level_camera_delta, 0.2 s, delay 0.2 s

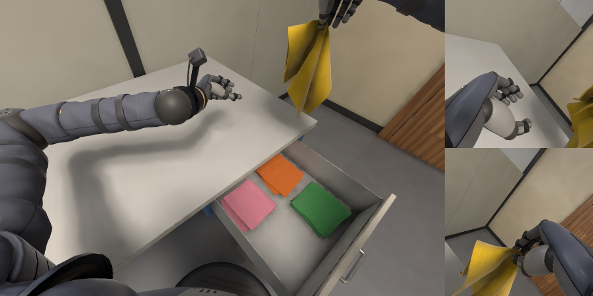R 240 137 502, 20 90 39, 41 -43 80, 0, tips 16 45 122, 21 60 126, 4 60 125, -13 53 121, -28 55 109. L 32 294 464, 84 42 34, 37 0 -93, 40, tips 15 -19 124, 21 -74 125, 4 -74 125, -13 -75 122, -27 -77 109. Base. Head 12 50. Camera 1279, 0 77 64, 100 0 0

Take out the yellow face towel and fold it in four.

R500500499500500500501t502524487i499481492m501491496l500500500 L500500500500500500501t500500500i500500500m500501500r500501500l500500500 B500500623
